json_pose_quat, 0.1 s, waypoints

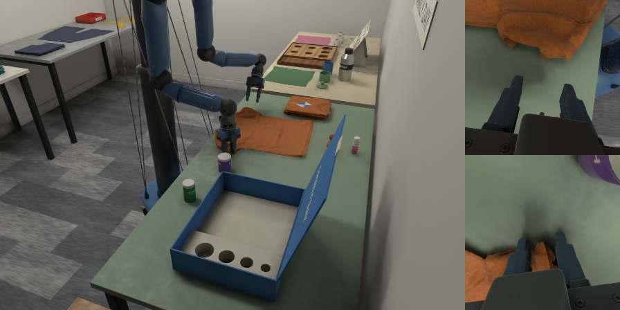R 363 -214 16, 0 1 -100, -61 -79 -1, 32. L 311 285 54, 1 -57 -82, -100 -2 0, 49. Base. Camera 855 -1454 881, -30 78 -55, 94 35 -1
{"right": {"position": [0.363, -0.214, 0.016], "rotation": [0.004, -0.947, 0.321, 0.000], "gripper": 0.032}, "left": {"position": [0.311, 0.285, 0.054], "rotation": [0.210, 0.683, -0.666, 0.215], "gripper": 0.049}, "base": [0.000, 0.000, 0.000]}

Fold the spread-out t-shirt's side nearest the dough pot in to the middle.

{"right": {"position": [0.362, -0.215, 0.014], "rotation": [-0.001, -0.949, 0.314, -0.001], "gripper": 0.023}, "left": {"position": [0.312, 0.285, 0.054], "rotation": [0.207, 0.686, -0.665, 0.211]}}
